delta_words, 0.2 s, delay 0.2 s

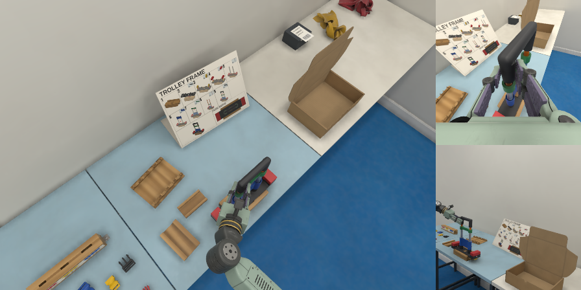R 101 840 271, 26 43 86, 95 5 -31, 28. Base. Camera 1142, 3 89 46, 100 -3 0

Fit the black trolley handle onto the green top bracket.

R down 1 tipaway 0 open 16 B500500500
